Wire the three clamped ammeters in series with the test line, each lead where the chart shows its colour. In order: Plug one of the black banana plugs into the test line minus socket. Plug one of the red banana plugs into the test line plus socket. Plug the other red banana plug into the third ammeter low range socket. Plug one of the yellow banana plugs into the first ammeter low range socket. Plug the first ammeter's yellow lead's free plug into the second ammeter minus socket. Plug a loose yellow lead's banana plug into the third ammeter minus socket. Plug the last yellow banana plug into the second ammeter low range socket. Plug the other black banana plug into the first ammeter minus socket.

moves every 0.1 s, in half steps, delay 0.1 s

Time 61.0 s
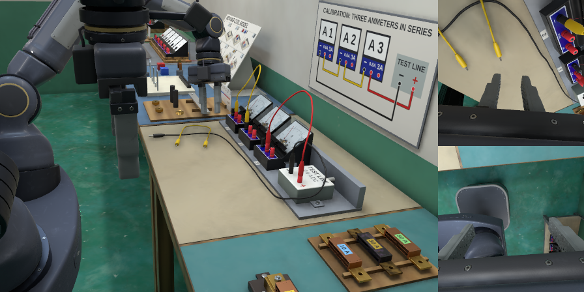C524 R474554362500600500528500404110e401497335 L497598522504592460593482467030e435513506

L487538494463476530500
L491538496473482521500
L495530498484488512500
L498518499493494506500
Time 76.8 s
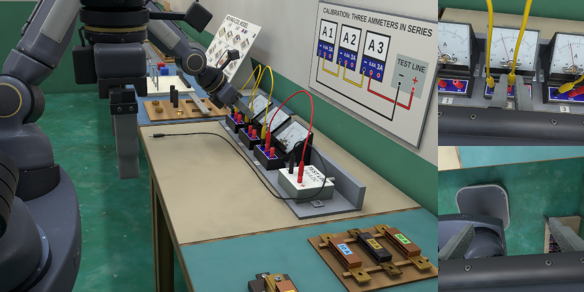C524 R474554362500600500528500404110e401497335 L526598524571567521529500404010e430504495

hold
hold
L497502501
L497504501
L498506499
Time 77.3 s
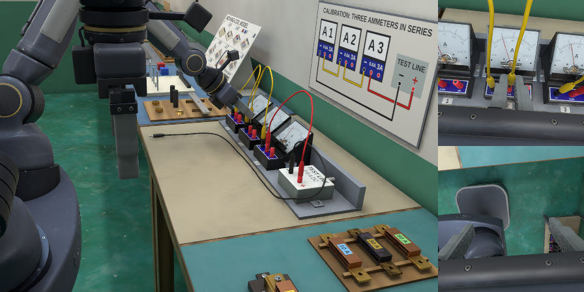C524 R474554362500600500528500404110e401497335 L526598524571567521529500404010e430504496

L498508499
L497510501
L497512501
L498516499
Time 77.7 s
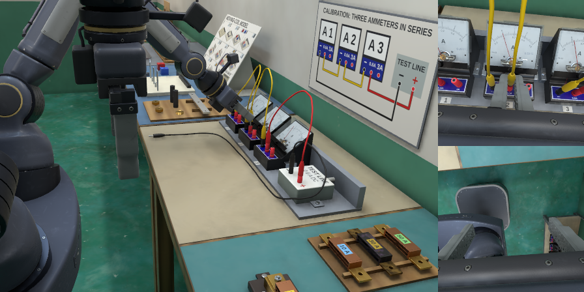C524 R474554362500600500528500404110e401497335 L526600524571567521529500404010e431505496

L498520499501500503500
L498520499500500504500
L498524499498500505500
L496524498497500507500
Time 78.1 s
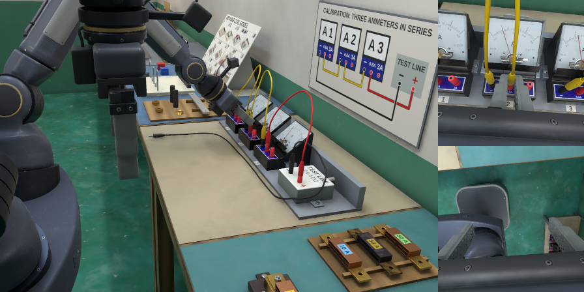C524 R474554362500600500528500404110e401497335 L526603524571567522529501404010e433506496

L496526498
hold
hold
L496518500498500505500
L498508499498500504500
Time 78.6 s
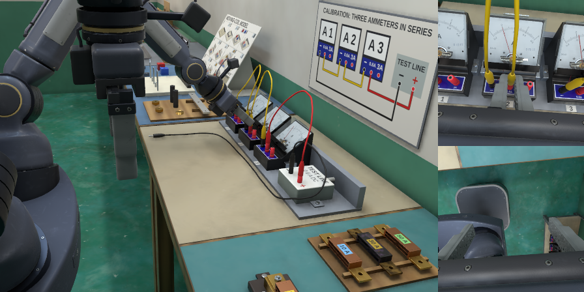C524 R474554362500600500528500404110e401497335 L526603524571567522529500404010e434507497

L498502499499500502500
L498498499500500500500
L498496499
hold
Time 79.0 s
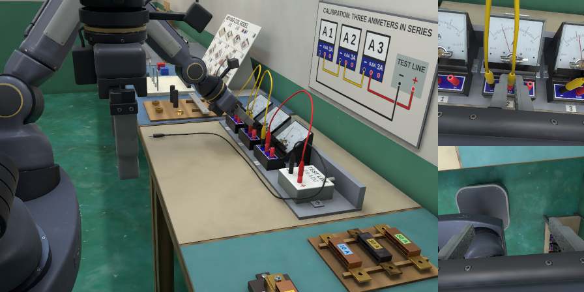C524 R475554362500600500528500404110e401497335 L526603524571567521529500404010e433506497

hold
hold
L498496499501500498510
hold
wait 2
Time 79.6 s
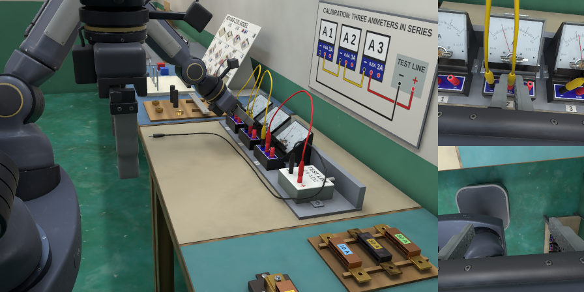C524 R474554362500600500528500404110e401497335 L526603524571567522529500404010e433506497

hold
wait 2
L492494499
L485486495
L473476492499500502500
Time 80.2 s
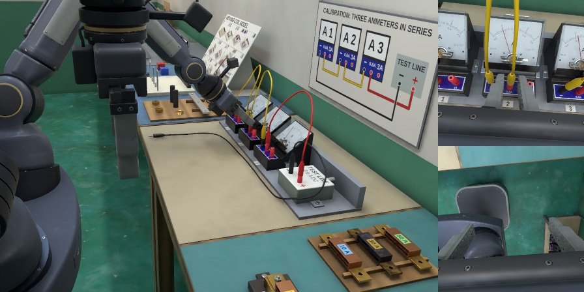C524 R475554362500600500528500404110e401497335 L526603524571567522529500404020e433506496

L463468490498500504500
L449462491497500512500
L439464495495500522500
L434472502490502533500
